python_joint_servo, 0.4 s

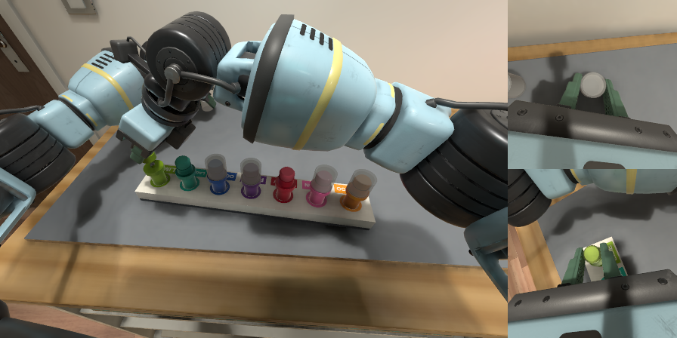R joints 125 -8 -77 79 -93 65 7, 461 250 126, 7 62 -78, 99 -15 -3, 25. L joints 113 29 -68 54 -113 61 9, 798 268 34, 60 -15 -79, -24 -97 0, 34. Torso joints 326. Base. Head 10 46. Camera 219 14 368, 68 12 -72, 17 -98 0
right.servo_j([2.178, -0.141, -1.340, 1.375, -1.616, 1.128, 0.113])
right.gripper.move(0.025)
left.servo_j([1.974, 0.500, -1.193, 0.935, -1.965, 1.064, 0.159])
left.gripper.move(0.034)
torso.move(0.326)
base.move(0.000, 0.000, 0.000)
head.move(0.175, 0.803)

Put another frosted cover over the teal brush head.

right.servo_j([2.145, -0.134, -1.367, 1.391, -1.643, 1.101, 0.118])
right.gripper.move(0.000)
left.servo_j([1.974, 0.500, -1.193, 0.933, -1.965, 1.065, 0.158])
left.gripper.move(0.032)
head.move(0.175, 0.801)
